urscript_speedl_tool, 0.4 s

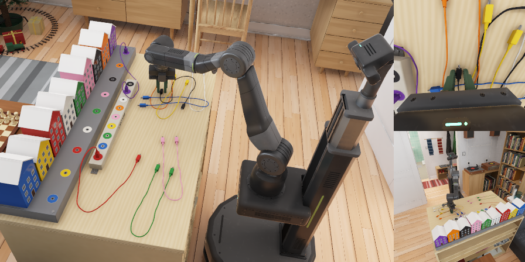R -77 1080 1349, 0 100 0, 100 0 6, 19. Base. Camera 1962, 5 70 71, 100 -7 0

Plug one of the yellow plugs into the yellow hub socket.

speedl(in_tool([0.003, 0.013, -0.082, -0.02, 0.04, -0.37]), a=5)
rq_move(200)
set_base([0.000, 0.000, 0.000])
